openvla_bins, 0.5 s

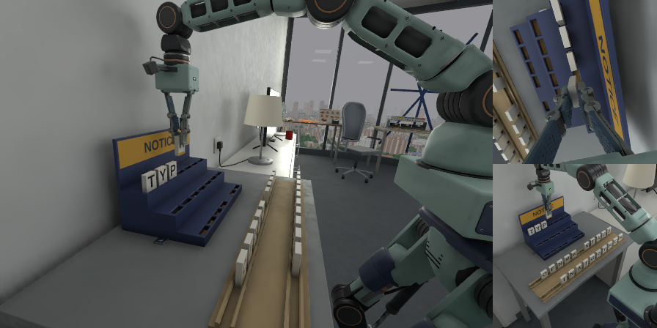R -185 -75 608, -5 96 26, -97 -10 21, 11. Base. Camera 312, 6 -96 -28

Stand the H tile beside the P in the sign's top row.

127 133 132 128 128 128 0 128 128 128
